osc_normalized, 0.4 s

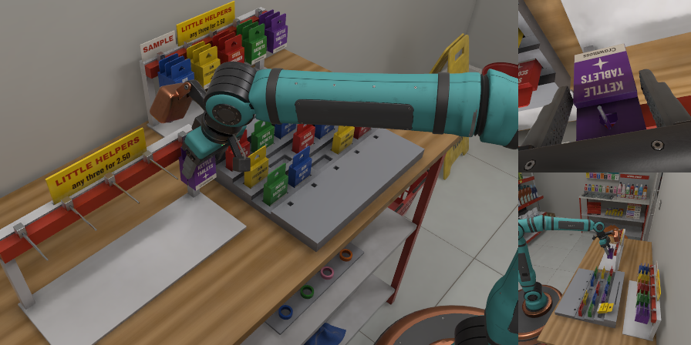R 711 55 175, 38 -14 -91, 34 94 0, 68. Camera 313 716 854, 28 -68 -68, -91 -40 2

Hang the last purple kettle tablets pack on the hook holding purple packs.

[-0.014, 0.005, 0.042, 0.000, 0.000, 0.000, -0.25]
